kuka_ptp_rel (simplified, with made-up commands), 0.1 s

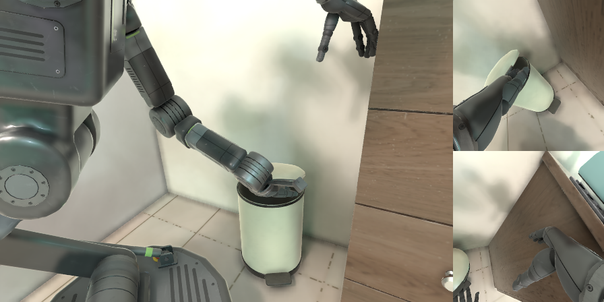R joints 106 -1 -87 75 -126 84 -103, 609 108 809, 0 0 -100, 100 0 0, 96, tips 15 -12 123, 21 106 124, 4 106 125, -13 107 122, -28 104 102. L joints 31 10 -64 78 -16 -90 112, 426 90 395, 1 1 -100, -65 -76 -1, 30, tips 56 -104 75, 27 -144 96, 4 -153 102, -17 -144 99, -39 -120 89. Torso joints 123. Camera 182 -493 887, 18 89 -41, 97 -23 -8

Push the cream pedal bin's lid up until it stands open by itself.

R: PTP_REL {A1 -0.07, A2 0.01, A3 -0.04, A4 -0.01, A5 -0.02, A6 -0.05, A7 0.01}
L: PTP_REL {A1 -0.13, A2 1.86, A3 1.39, A4 4.78, A5 0.54, A6 -2.62, A7 -2.18}
L: GRIP(29.5)
L: SET_ring({ring_x -0.1, ring_y -1.1, ring_z -1.7})
